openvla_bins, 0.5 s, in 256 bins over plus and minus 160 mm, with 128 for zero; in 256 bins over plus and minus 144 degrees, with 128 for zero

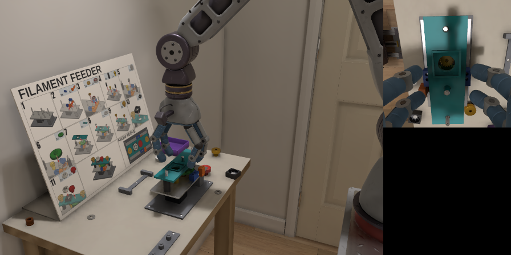R -27 68 868, 1 93 37, -90 -16 40, 56, tips 18 -36 146, 18 36 146, -18 36 147, -18 -37 147. Base. Camera 495, -1 -93 -37

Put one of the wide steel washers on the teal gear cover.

129 124 126 128 128 128 129 128 123 130 128 134 130 128 133 129 128 123 129 128 128 128
